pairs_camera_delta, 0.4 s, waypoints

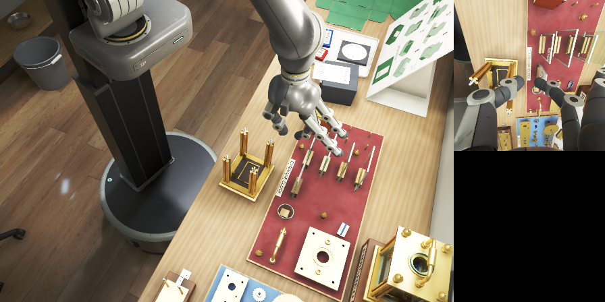R 159 -50 875, 10 60 80, 89 30 -34, 17, tips 0 -22 176, 30 118 163, 0 19 178, -30 123 159. Base. Camera 885, -1 -56 -83

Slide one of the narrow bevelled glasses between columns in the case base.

position x=+68 y=-3 z=+31 rotation rx=-0.2 ry=+0.1 rz=-1.8 grip=+1 thumb thumb_x=+0 thumb_y=+0 thumb_z=+0 index index_x=+0 index_y=+3 index_z=-3 middle middle_x=+0 middle_y=+0 middle_z=+0 ring ring_x=+0 ring_y=+2 ring_z=-2 | base forward=+0 left=+0 turn_left=+0.0
